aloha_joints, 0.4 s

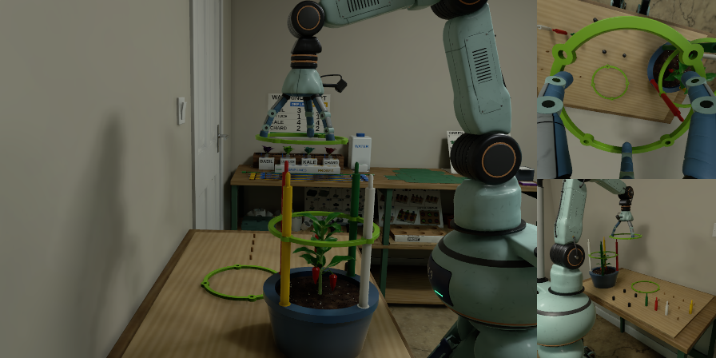R joints -6 1 99 -1 72 -66, 409 45 1160, 0 0 -100, 30 95 0, 142, tips 0 -86 144, 75 44 144, -75 44 143. Torso joints 272. Base. Camera 458 1079 1257, 2 -98 -19, -100 -3 2
[-0.113, 0.016, 1.723, -0.016, 1.257, -1.146, 1.00, 0.000, -0.086, 0.144, 0.075, 0.044, 0.144, -0.075, 0.044, 0.143, 0.272, 0.000, 0.000, 0.000]

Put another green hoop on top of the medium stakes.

[-0.360, -0.012, 1.690, -0.049, 1.330, -0.786, 1.00, 0.000, -0.088, 0.143, 0.084, 0.047, 0.139, -0.084, 0.048, 0.138, 0.271, 0.000, 0.000, 0.000]
